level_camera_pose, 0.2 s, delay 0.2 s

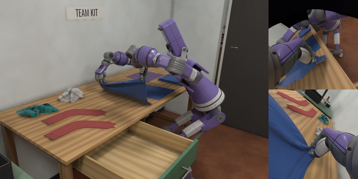R -246 603 1771, 0 100 0, -61 0 -79, 2, tips 16 31 124, 21 47 125, 5 48 125, -13 47 122. L 71 481 1496, 0 100 -1, -59 -1 -81, 0, tips 15 -43 124, 20 -56 126, 4 -54 124, -13 -50 122. Base. Camera 1491, 1 35 94, 100 -3 0
R439651693500600500439500421002t500500500i500500500m500500500r500500500 L518620624500600499441499419000t500500500i500500500m500500500r500500500 B500500500

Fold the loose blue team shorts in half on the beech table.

R439651693500600500439500421000t503534485i496481489m500490494 L518620624500600500441500419000t505468482i499522490m501508497
